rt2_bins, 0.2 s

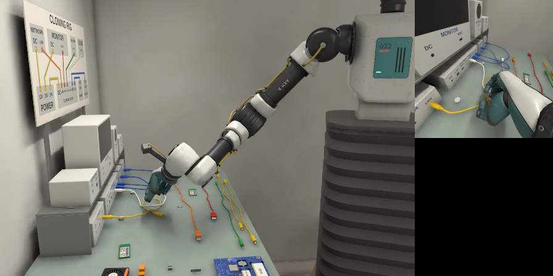R 246 -686 62, 22 -46 -86, -89 -46 2, 9, tips 17 30 107, 17 65 108, 6 44 74, -10 40 66, -22 39 59. Base. Camera 1113 -176 470, -92 -32 -21, -33 94 0

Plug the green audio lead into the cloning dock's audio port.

0 131 149 128 128 128 152 230 128 128 128 128 128 128 128 128 128 128 128 128 128 128 128 128 128 128
